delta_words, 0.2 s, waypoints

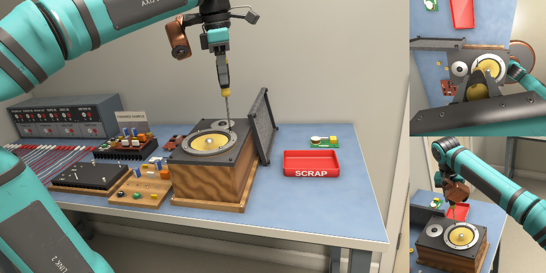R 24 168 707, 0 100 0, -8 0 -100, 32. Camera 476, -6 42 91, 99 15 0

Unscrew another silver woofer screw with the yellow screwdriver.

R left 1 up 3 cw 29 close 10
